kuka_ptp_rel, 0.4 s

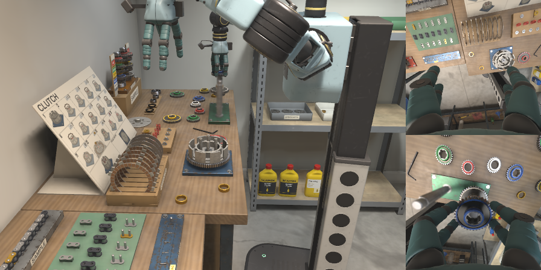R joints 103 78 -98 122 94 -92 112, 395 -311 180, 0 0 -100, 36 -93 0, 53, tips 20 -33 130, 19 36 131, -19 37 131, -19 -35 131. L joints 145 69 -114 96 -68 116 -62, 404 379 386, 0 0 -100, 0 -100 0, 112, tips 19 66 131, 19 -66 131, -19 -66 131, -19 66 131. Torso joints 764. Base. Camera 140 1147 561, 20 -89 -42, -98 -22 0

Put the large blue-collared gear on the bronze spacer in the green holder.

R: PTP_REL {A1 -0.17, A2 -0.04, A3 0.01, A4 0.03, A5 -0.11, A6 0.12, A7 0.06}
R: GRIP(37.7)
